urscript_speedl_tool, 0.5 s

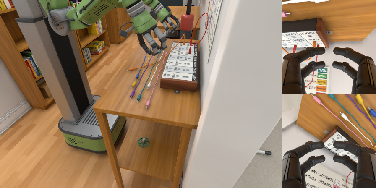R 49 256 577, 43 90 -8, -36 25 90, 18, tips 19 -17 130, 18 17 131, -18 17 130, -18 -17 131. L 207 312 1029, 67 67 -33, 43 2 90, 16, tips 18 16 131, 18 -16 131, -18 -16 130, -18 16 131. Base. Camera 1183, -3 61 79, 100 4 0

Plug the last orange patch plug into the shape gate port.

speedl(in_tool([0.000, 0.000, 0.000, 0.00, 0.00, 0.00]), a=5) # right
rq_move(219) # right
set_thumb([0.000, 0.000, 0.000]) # right
set_index([0.000, 0.000, 0.000]) # right
set_middle([0.000, 0.000, 0.000]) # right
set_ring([0.000, 0.000, 0.000]) # right
speedl(in_tool([0.013, -0.166, -0.130, 0.03, 0.87, -0.45]), a=5) # left
rq_move(222) # left
set_thumb([0.000, 0.000, 0.000]) # left
set_index([0.000, 0.000, 0.000]) # left
set_middle([0.000, 0.000, 0.000]) # left
set_ring([0.000, 0.000, 0.000]) # left
set_base([0.000, 0.000, 0.000])
